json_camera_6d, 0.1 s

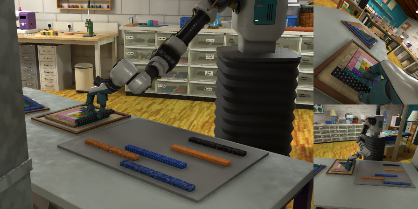R -224 32 1467, -14 92 38, -75 -34 56, 18, tips 16 30 125, 24 62 126, 6 63 126, -10 43 57, -22 41 52. Base. Camera 1316, 0 -96 -27
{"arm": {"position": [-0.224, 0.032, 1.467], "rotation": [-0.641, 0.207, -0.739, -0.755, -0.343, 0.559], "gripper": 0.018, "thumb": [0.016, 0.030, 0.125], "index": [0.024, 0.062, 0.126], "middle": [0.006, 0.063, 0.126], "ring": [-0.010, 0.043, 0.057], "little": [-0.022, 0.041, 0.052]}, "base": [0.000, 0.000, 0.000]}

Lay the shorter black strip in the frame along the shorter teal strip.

{"arm": {"position": [-0.224, 0.033, 1.467], "rotation": [-0.641, 0.202, -0.740, -0.753, -0.349, 0.557], "gripper": 0.003, "thumb": [0.017, 0.038, 0.122], "index": [0.024, 0.058, 0.125], "middle": [0.006, 0.059, 0.124], "ring": [-0.010, 0.042, 0.058], "little": [-0.021, 0.040, 0.053]}, "base": [0.000, 0.000, 0.000]}
